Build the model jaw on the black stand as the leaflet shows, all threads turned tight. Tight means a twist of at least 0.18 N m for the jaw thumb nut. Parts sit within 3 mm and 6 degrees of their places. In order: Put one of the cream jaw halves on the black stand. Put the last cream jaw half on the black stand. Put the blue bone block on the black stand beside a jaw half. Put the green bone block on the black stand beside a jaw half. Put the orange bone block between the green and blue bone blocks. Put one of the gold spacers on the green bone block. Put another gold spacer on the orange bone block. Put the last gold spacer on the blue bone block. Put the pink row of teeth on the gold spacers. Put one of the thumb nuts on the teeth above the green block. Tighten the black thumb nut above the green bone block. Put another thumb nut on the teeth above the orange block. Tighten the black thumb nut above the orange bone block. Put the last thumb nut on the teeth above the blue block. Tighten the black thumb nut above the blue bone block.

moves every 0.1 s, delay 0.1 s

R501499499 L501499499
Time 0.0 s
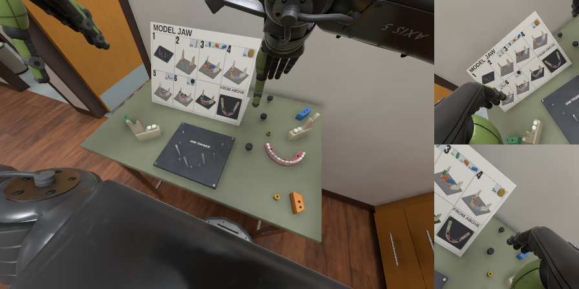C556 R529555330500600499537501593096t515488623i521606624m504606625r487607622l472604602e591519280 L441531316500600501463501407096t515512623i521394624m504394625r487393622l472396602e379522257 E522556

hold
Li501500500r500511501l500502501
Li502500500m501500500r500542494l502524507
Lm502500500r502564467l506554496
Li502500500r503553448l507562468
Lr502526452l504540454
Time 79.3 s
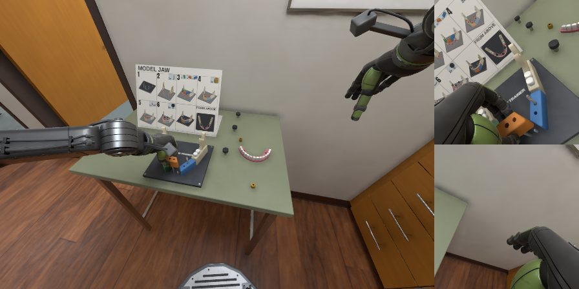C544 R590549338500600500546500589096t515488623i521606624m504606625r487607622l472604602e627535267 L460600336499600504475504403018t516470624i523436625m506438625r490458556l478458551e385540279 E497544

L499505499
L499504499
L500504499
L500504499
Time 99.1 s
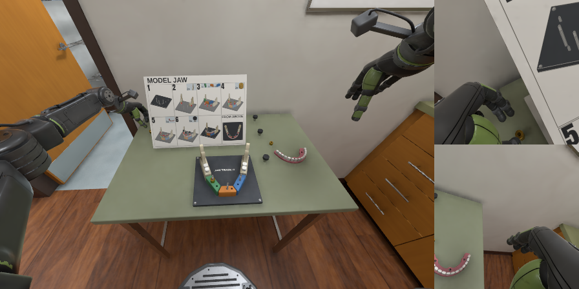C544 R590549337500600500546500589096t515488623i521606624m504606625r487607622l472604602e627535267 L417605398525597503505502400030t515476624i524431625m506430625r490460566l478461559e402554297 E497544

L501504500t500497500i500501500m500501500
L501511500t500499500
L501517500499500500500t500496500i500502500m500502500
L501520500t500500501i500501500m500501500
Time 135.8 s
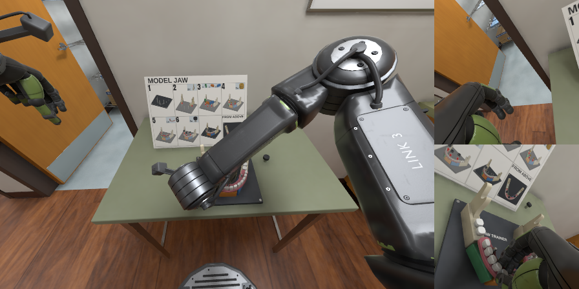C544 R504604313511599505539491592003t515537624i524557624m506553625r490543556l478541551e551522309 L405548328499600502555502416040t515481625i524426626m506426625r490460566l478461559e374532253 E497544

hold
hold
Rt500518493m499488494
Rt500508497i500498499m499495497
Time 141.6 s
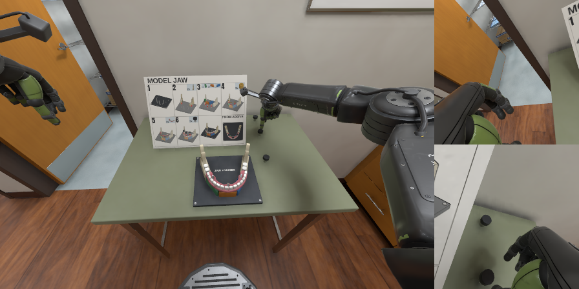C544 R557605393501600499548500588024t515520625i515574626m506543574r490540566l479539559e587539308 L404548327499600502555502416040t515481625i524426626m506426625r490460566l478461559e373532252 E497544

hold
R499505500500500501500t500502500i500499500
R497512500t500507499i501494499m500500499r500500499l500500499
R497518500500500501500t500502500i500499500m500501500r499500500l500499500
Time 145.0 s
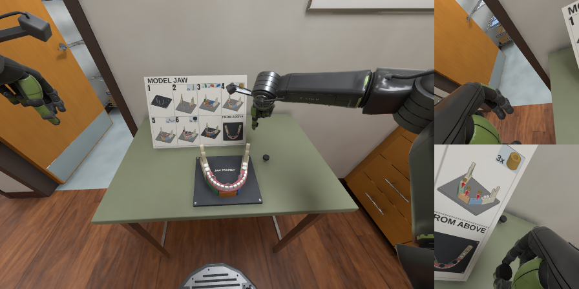C544 R539590372501600500533499594010t515530625i515565626m507545563r490542556l478542551e591527303 L404548328499600502555502416040t515481625i524426626m506426625r490460566l478461559e373532253 E497544

R459485446499489500500
R459485446499489500500e486481498
R459485445500489500500
R460485446500489500500
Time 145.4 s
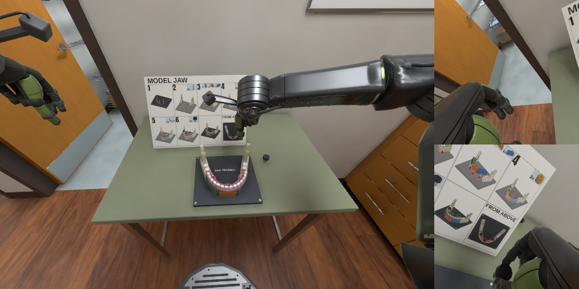C544 R521584349501600501517499598010t515530625i515565626m507545562r490543556l478542551e588520301 L404548328499600502555502416040t515481625i524426626m506426625r490460566l478461559e373532253 E497544

R460489446499489500500
R462496449499489500500
R472515461500492500500
R483532477499495500500
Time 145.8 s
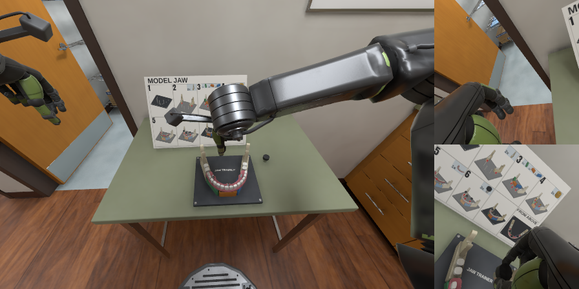C544 R503580327502600502501498600010t515530625i515565626m507545562r490543556l478542551e577513302 L404548328499600502555502416040t515481625i524426626m506426625r490460566l478461559e374532253 E497544

R493533489499498500500e483513511
R499524496e491509507
R501511499e496505503
R502503499e499502501
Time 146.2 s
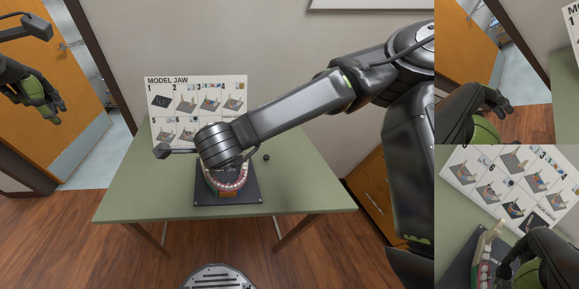C544 R499592320502600501497499600010t515530625i515565626m507545562r490543556l478542551e570517306 L405548328499600502555502416040t515481625i524426626m506426625r490460566l478461559e374532253 E497544

hold
hold
hold
hold
R501499500
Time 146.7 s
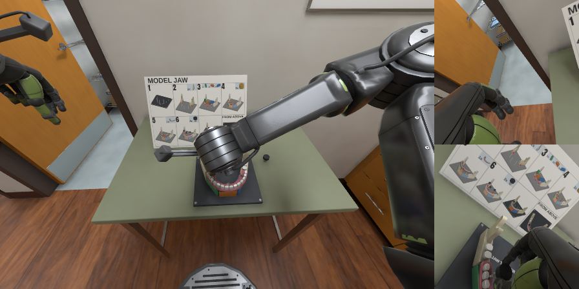C544 R499593320502600501497499600010t515530625i515565626m507545562r490543556l478542551e570517306 L404548328499600502555502416040t515481625i524426626m506426625r490460566l478461559e374532253 E497544

hold
hold
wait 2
R501500500502500500500
R501501500
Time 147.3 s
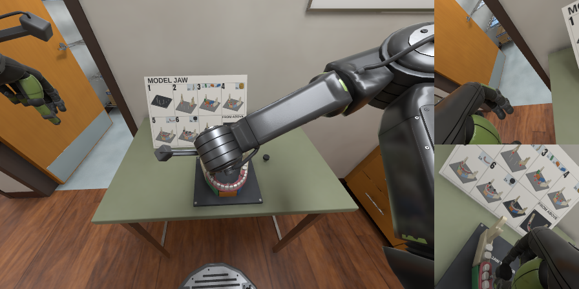C544 R499593321502600502497499600010t515530625i515565626m507545562r490543556l478542551e570518306 L404548328499600502555502416040t515481625i524426626m506426625r490460566l478461559e374532253 E497544

R501502499
R501503499
R501504499
R501504499
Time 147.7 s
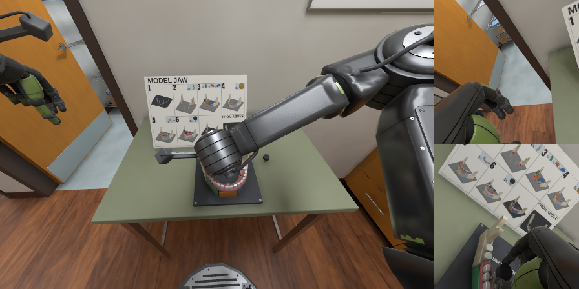C544 R499595321502600503497497600010t515530625i515565626m507545562r490543556l478542551e569518307 L404548328499600502555502416040t515481625i524426626m506426625r490460566l478461559e374532253 E497544

R501504498
R501503498
R501503499
R501503500
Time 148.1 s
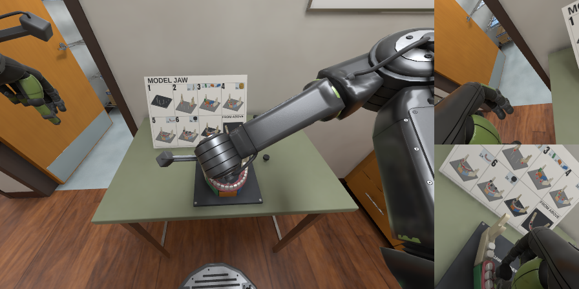C544 R499596321502600503497497600010t515530625i515565626m507545562r490543556l478542551e569519307 L404548328499600502555502416040t515481625i524426626m506426625r490460566l478461559e374532253 E497544

R501504499
R501504499
R501503499
R501502499
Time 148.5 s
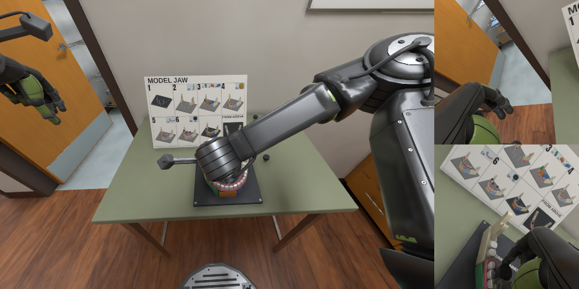C544 R499599321502600503497497600010t515530625i515565626m507545562r490543556l478542551e568520308 L404548328499600502555502416040t515481625i524426626m506426625r490460566l478461559e374532253 E497544

hold
R501499499
hold
hold
hold
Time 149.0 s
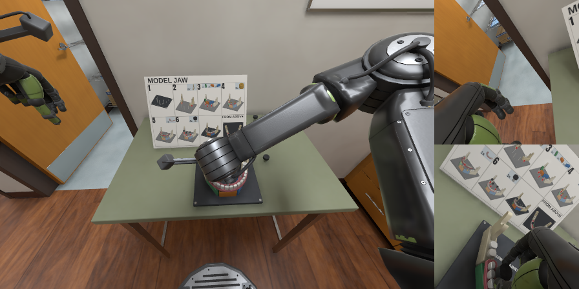C544 R499599321502600503497497600010t515530625i515565626m507545562r490543556l478542551e568520308 L404548328499600502555502416040t515481625i524426626m506426625r490460566l478461559e374532253 E497544

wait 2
Rt500512496i502488496
Rt500505499i501495499
Rt500499500i500501500
Rt500497500i500503500
Rt500496500i500504500
hold
Rt500497500m500499502r500499501l500499501
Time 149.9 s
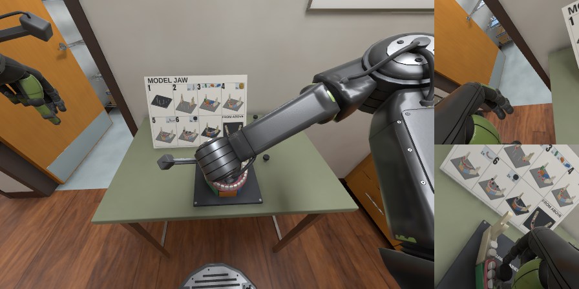C544 R499599321502600503497497600015t515526625i515568626m507545562r490543556l478542551e568520308 L404548328499600502555502416040t515481625i524426626m506426625r490460566l478461559e374532253 E497544

Rt500499500m500499506r500499502
R500499500i500499500m500498507r500498506l501498505
R494499500499500501500m500499507r500499504l501499504
R488499499497500502500m500500502r500498507l501499506
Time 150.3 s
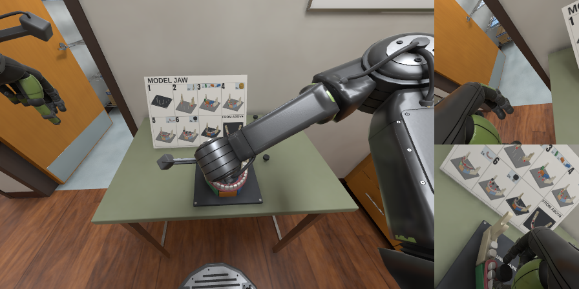C544 R499599321502600503497497600017t515525625i515569626m507543567r490542558l478541552e568521308 L404548328499600502555502416040t515481625i524426626m506426625r490460566l478461559e374532253 E497544

R490499493497500502500m500500502r500499505
R498499487m500500502l500499504
R509499490r500500502l500500502
R518498498m500500502
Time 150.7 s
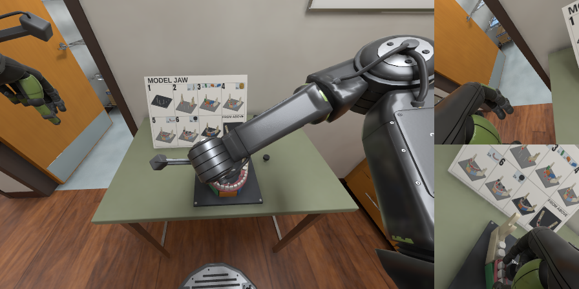C544 R495599318500600499497501600016t515525625i515569626m507543571r490540565l478539559e566521309 L404548328499600502555502416040t515481625i524426626m506426625r490460566l478461559e374532253 E497544

R523499500m500500502
R526500498i499495499m499501502
R518500509i499492498
R505499524i500493498
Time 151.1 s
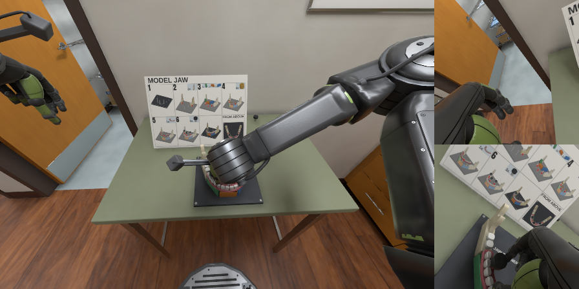C544 R504599318500600500497500600017t515525625i515570626m506543573r490540566l478539559e574521307 L405548328499600502555502416040t515481625i524426626m506426625r490460566l478461559e374532253 E497544

R492499520i500499500
R482500505
R478499500
R478499499t508503500
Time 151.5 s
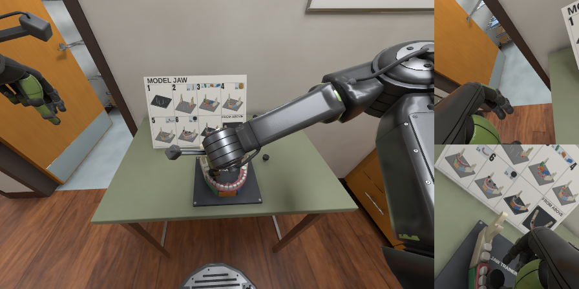C544 R500599325501600499497501600020t505521624i515568626m506543574r490540566l478539559e572522308 L404548328499600502555502416040t515481625i524426626m506426625r490460566l478461559e373532253 E497544

R484499488t513509500
R495499475t512513499
R509499479t504505499e501493497
R519499493t499500500
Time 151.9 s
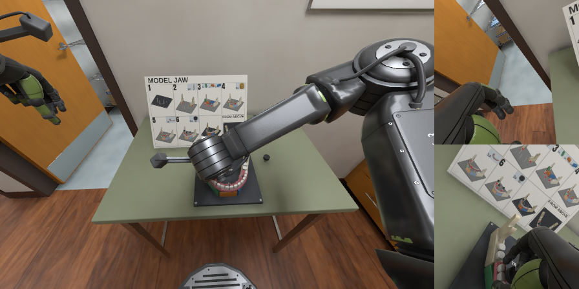C544 R495599318500600499497501600014t518527624i515568626m506543574r490540566l478539559e566522309 L404548328499600502555502416040t515481625i524426626m506426625r490460566l478461559e374532253 E497544

R524499499
R526500498t497498500
R518500509i499492498
R505499524
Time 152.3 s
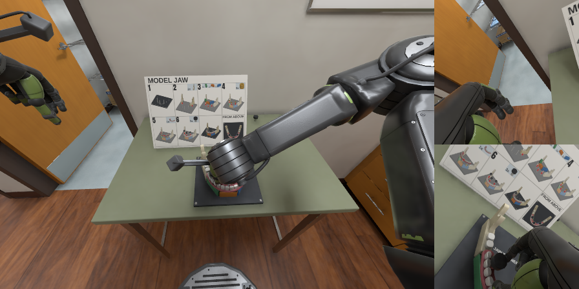C544 R504599318500600500497500600016t516526624i515570626m506544574r490540566l478539559e574521307 L405548328499600502555502416040t515481625i524426626m506426625r490460566l478461559e374532253 E497544

R492499520i500498499
R482499505i500501500
R478499499i500501501
R477499499t508503501
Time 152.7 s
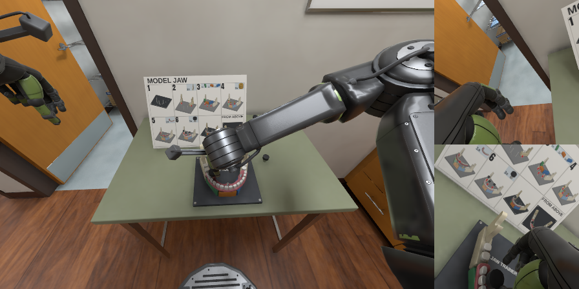C544 R500599325501600499497501600020t506521624i515568625m506544574r490540566l478539559e572522308 L404548328499600502555502416040t515481625i524426626m506426625r490460566l478461559e373532253 E497544

R484499488t512508501
R495499476t511512500
R509499479t503505500
R519499493t499501500
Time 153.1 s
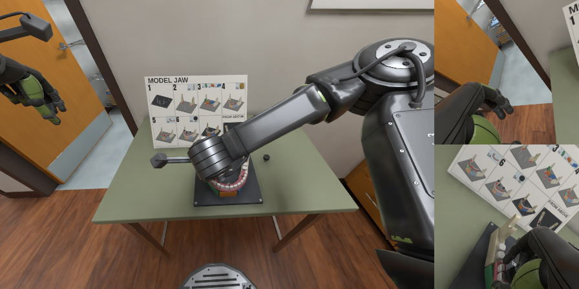C544 R495599318500600499497501600015t518526625i515569626m506544574r490540566l478539559e566522309 L404548328499600502555502416040t515481625i524426626m506426625r490460566l478461559e374532253 E497544

R524499499t497499500
R526500498
R518500509i499492499e515497495
R505499524t499499500i500493499e507500498
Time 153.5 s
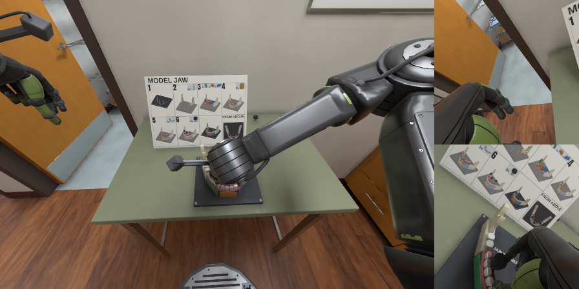C544 R503599318500600500497500600017t516526625i515573626m506544574r490540566l478539559e574522307 L405548328499600502555502416040t515481625i524426626m506426625r490460566l478461559e374532253 E497544

R492499520i500498499e494502502
R483500505e483502505
R478499499i500501500e477501505
R477499499t508503500e477502505
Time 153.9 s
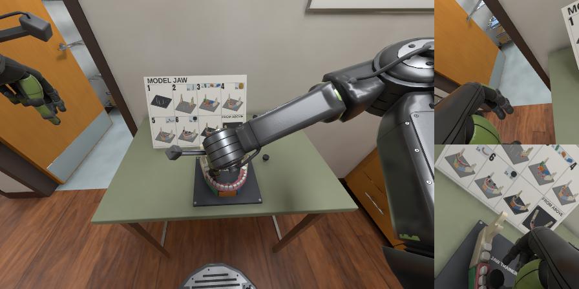C544 R500599325501600499497501600019t506521624i515567625m506544574r490540566l478539559e572522308 L404548328499600502555502416040t515481625i524426626m506426625r490460566l478461559e373532253 E497544

R484499488t513508500
R496499476t511512499
R509499479t503505499
R519498493t499500500
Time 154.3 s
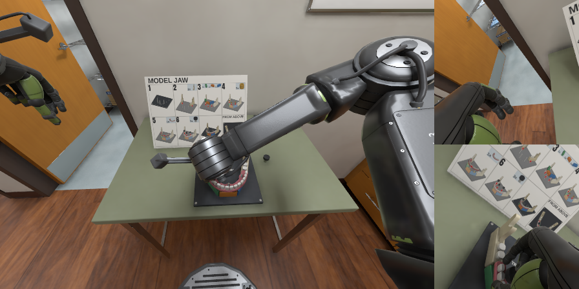C544 R495599318500600500497500600015t518526624i515568625m506544574r490540566l478539559e566522309 L404548328499600502555502416040t515481625i524426626m506426625r490460566l478461559e374532253 E497544

R524499498t497499500
R526500498t497498500
R517500509i499492499
R504499524
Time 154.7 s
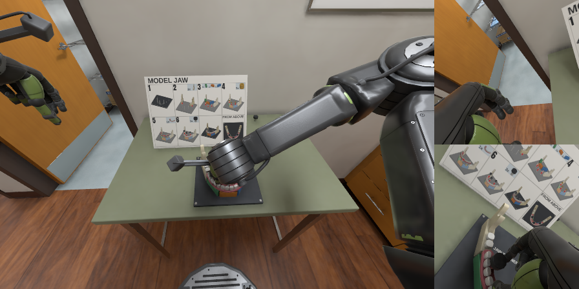C544 R503599318500600500497500600017t516526624i515572626m506544574r490540566l478539559e574521307 L405548328499600502555502416040t515481625i524426626m506426625r490460566l478461559e374532253 E497544

R492500520i500498499
R483500505i500501500
R478499499i500501500
R477499499t508503501
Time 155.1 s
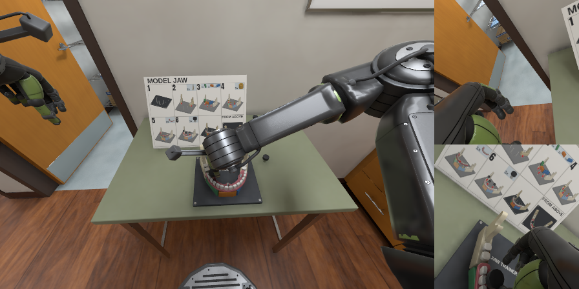C544 R500599325501600499497501600020t506521624i515568625m506544574r490540566l478539559e572523308 L404548328499600502555502416040t515481625i524426626m506426625r490460566l478461559e373532253 E497544

R484499488t513508500
R495499476t511512500
R509499479t503505499
R519499492t499501500
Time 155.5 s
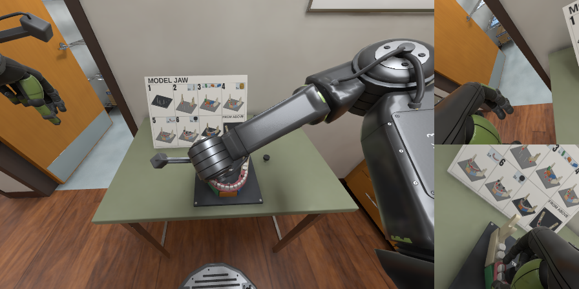C544 R495599320500600499497501600016t517525624i515568625m506544574r490540566l478539559e566522309 L404548328499600502555502416040t515481625i524426626m506426625r490460566l478461559e374532253 E497544

R524499498t497499500e520496495
R526500497t497498500
R518500495i499492499
Ri500492499
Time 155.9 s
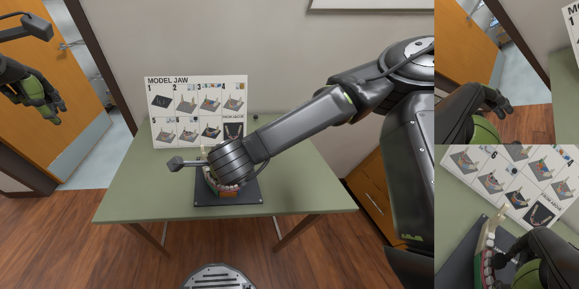C544 R504599317500600500497500600017t515526624i515571626m506544574r490540566l478539559e573521307 L405548328499600502555502416040t515481625i524426626m506426625r490460566l478461559e374532253 E497544

Ri500498500
hold
Ri500501500
hold
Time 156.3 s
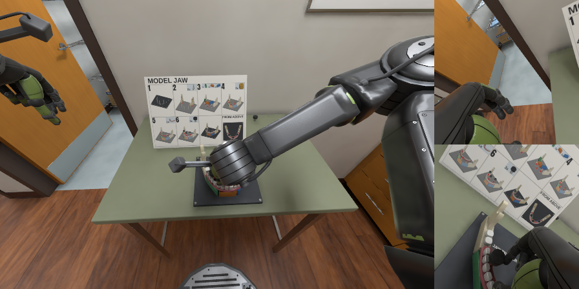C544 R504599317500600500497500600016t515525624i515568625m506544574r490540566l478539559e574521307 L404548328499600502555502416040t515481625i524426626m506426625r490460566l478461559e374532253 E497544

R501499506
R500499521
R496499525
R489499512
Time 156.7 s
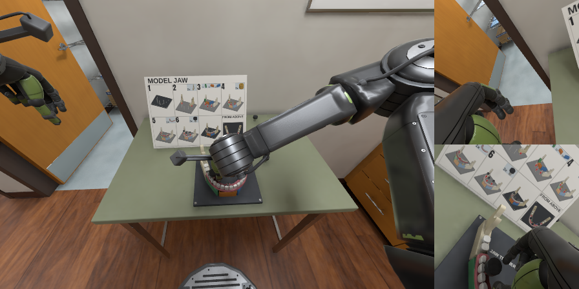C544 R504599323500600500497500600016t515525624i515568625m506544574r490540566l478539559e575522307 L404548328499600502555502416040t515481625i524426626m506426625r490460566l478461559e374532253 E497544

R482499500
R477499500
R479499495t510506500
R489499481t513512500
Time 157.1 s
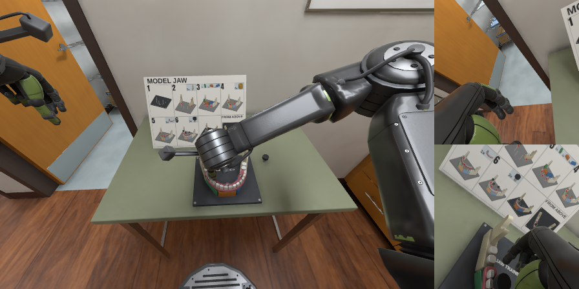C544 R496599325500600499496501600025t508516624i515568625m506544574r490540566l478539559e569523309 L404548328498600502555503416040t515481625i524426626m506426625r490460566l478461559e373532253 E497544

R502500475t508511499
R515499486t501502500
R523498496t498499500
R526499498
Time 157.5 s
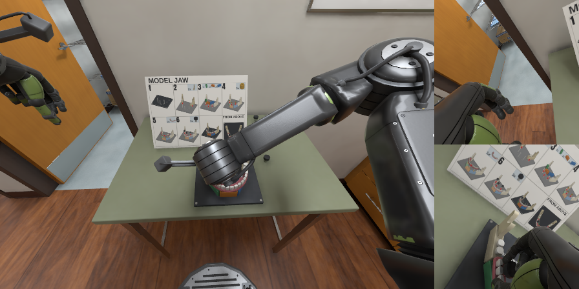C544 R497599318500600500497500600013t519528624i516569625m506544574r490540566l478539559e568522309 L405548328499600502555502416040t515481625i524426626m506426625r490460566l478461559e374532253 E497544

R522500502t498498500
R510499517i500492499
R497499524i500497499e500501500
R487500513
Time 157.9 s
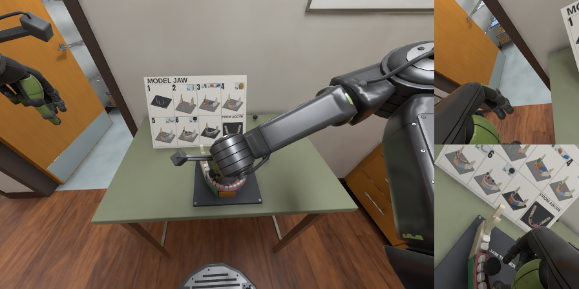C544 R504599323500600500497500600015t516526624i515568625m506544574r490540566l478539559e575522307 L404548328498600502555503416040t515481625i524426626m506426625r490460566l478461559e373532253 E497544

R481499501i499500500
R478499500
R480499495t511506501i500501501
R489499481t512512500
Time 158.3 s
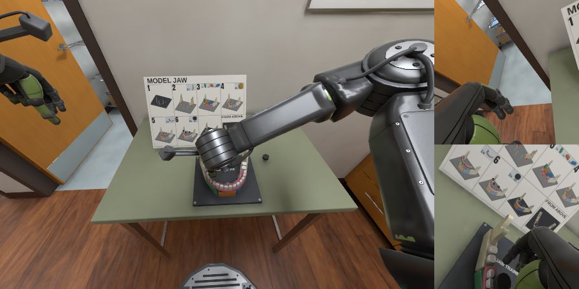C544 R496599325500600499496501600025t509516625i515568625m506544574r490540566l478539559e569522309 L404548328498600502555503416040t515481625i524426626m506426625r490460566l478461559e373532253 E497544

R502499475t507511499
R514499486t501502500
R522499496t498499500
R525499498t497497500
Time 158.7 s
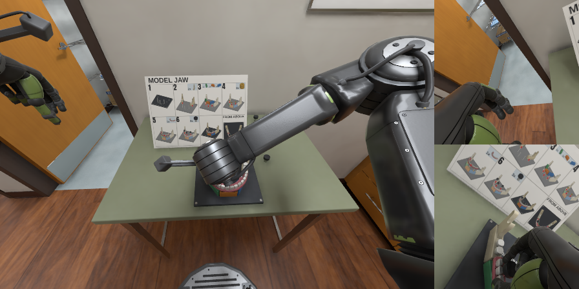C544 R497599318500600500497500600014t518528624i516570626m506544574r490540566l478539559e568521308 L405548328499600502555502416040t515481625i524426626m506426625r490460566l478461559e374532253 E497544

R522500503i499493499
R511500517i499491498
R498500523i499496499
R487499512i500499500
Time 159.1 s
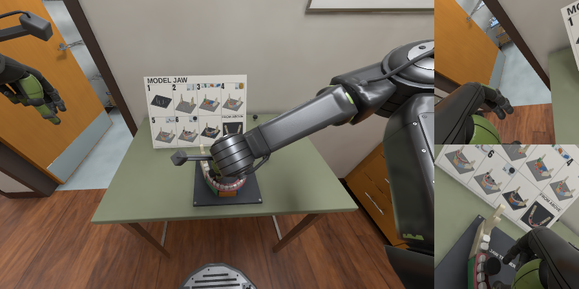C544 R504599323500600500497500600015t515525624i515567625m506544574r490540566l478539559e575522307 L404548328498600502555503416040t515481625i524426626m506426625r490460566l478461559e373532253 E497544

R480499501i500501500
R477499500i500501500
R480499495t510506500
R490499481t512512500e484494500
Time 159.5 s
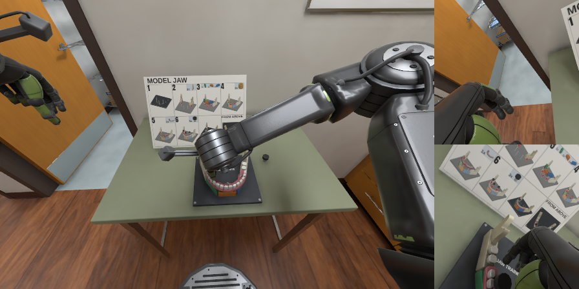C544 R496599325500600499496501600025t509516625i515568625m506544574r490540566l478539559e569523309 L404548328499600502555503416040t515481625i524426626m506426625r490460566l478461559e373532253 E497544

R503499475t506509499
R515499486t500502500
R522499497t498499500
R526499498
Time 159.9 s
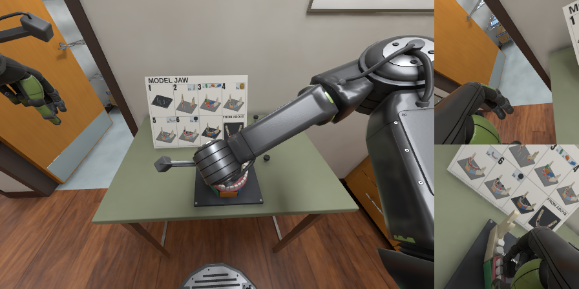C544 R498599318499600500496500600016t517527624i516572626m506544574r490540566l478539559e568521308 L405548328499600502555502416040t515481625i524426626m506426625r490460566l478461559e374532253 E497544

R522500502i499493499
R511500517t499499500i500492499
R498499524
R486499513i500499500
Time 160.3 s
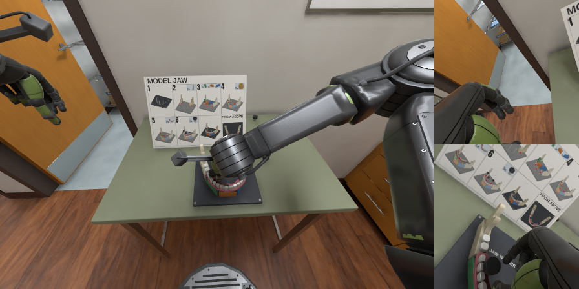C544 R504599323500600500497500600015t515526624i515568625m506543574r490540566l478539559e575522307 L404548328498600502555503416040t515481625i524426626m506426625r490460566l478461559e373532253 E497544

R480499501i500501500
R477499500i500501500
R480499495t511505500
R489499481t513511500
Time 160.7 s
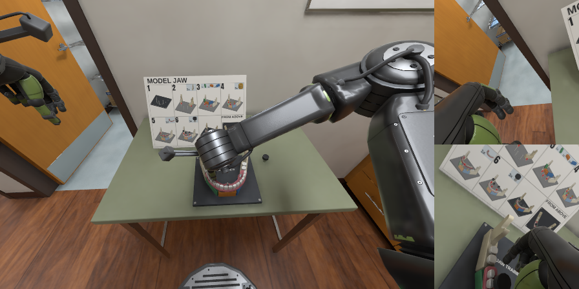C544 R496599325500600499496501600025t508516625i515568625m506544574r490540566l478539559e569523309 L404548328498600502555503416040t515481625i524426626m506426625r490460566l478461559e373532253 E497544

R502500475t508510499
R515499485t501502500
R523498497t498499500
R526499498
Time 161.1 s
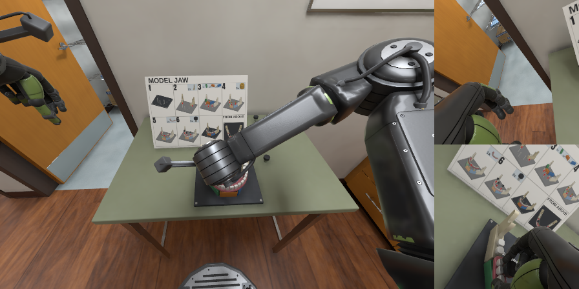C544 R498599318499600500496500600016t518527624i516572626m506544574r490540566l478539559e568522309 L405548328499600502555502416040t515481625i524426626m506426625r490460566l478461559e374532253 E497544

R522500503t498498500i499493499
R511500518i500491499e511500497
R498499524t499500500i500496499
R487499512i499500500
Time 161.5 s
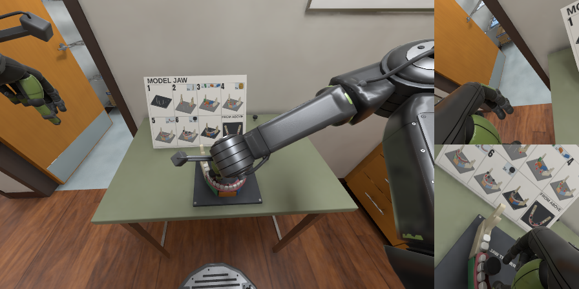C544 R504600321500600500497500600016t516525624i515568625m506544574r490540566l478539559e575522307 L405548328498600502555503416040t515481625i524426626m506426625r490460566l478461559e373532253 E497544

R480500501
R477499500
R479499501t512504501
R486498501t518509501
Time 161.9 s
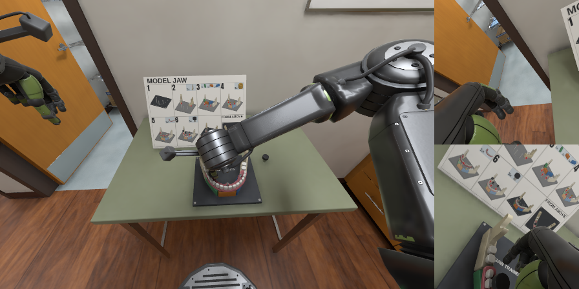C544 R497600325501600499496501600025t501516623i515568625m506544574r490540566l478539559e568522309 L404548328498600502555503416040t515481625i524426626m506426625r490460566l478461559e373532253 E497544

Rt518514500
Rt509511498
Rt499502500
R503499498t495498500
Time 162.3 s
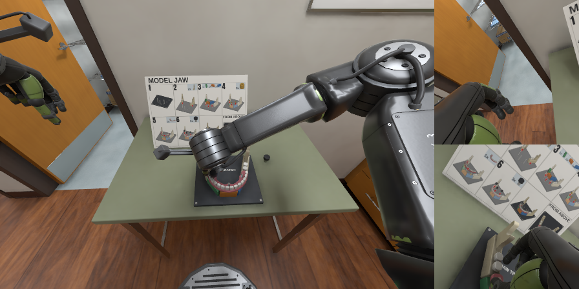C544 R495600325500600499497501600012t521529624i515568625m506544574r490540566l478539559e567523309 L404548328499600502555502416040t515481625i524426626m506426625r490460566l478461559e374532253 E497544

hold
R502499498
R502499498t498499500
Rt498499500
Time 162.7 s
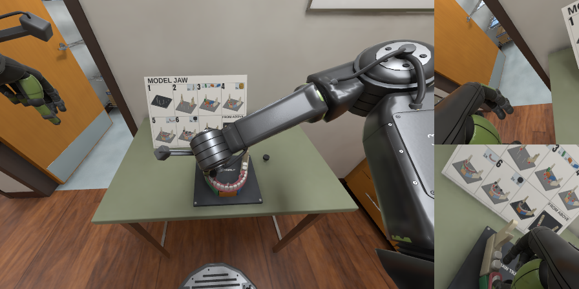C544 R495599325500600500497500600015t517526624i515568625m506544574r490540566l478539559e567523309 L404548328499600502555502416040t515481625i524426626m506426625r490460566l478461559e374532253 E497544

hold
Rt497498500
hold
R502499488
R503499472t497498501
R508499475
